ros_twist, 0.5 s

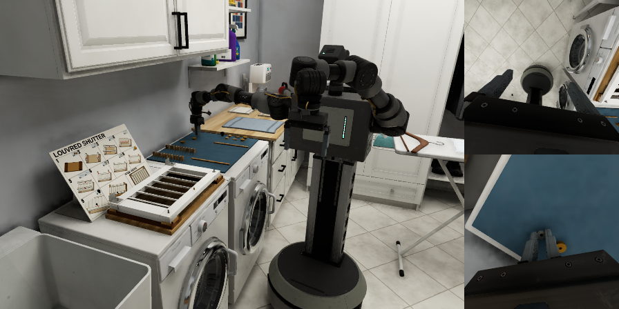R -95 -903 36, 0 0 -100, 42 91 0, 16. L 606 58 335, 0 0 -100, 0 -100 0, 110. Base. Camera 1542 355 692, -80 -48 -37, -52 86 0

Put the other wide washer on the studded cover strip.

right_twist: {linear: {x: -0.012, y: 0.069, z: 0.145}, angular: {x: 0.00, y: 0.00, z: 0.00}}
right_gripper: {position: 0.009}
left_twist: {linear: {x: 0.000, y: 0.000, z: 0.000}, angular: {x: 0.00, y: 0.00, z: 0.00}}
left_gripper: {position: 0.110}
cmd_vel: {linear: {x: 0.000, y: 0.000}, angular: {z: 0.000}}
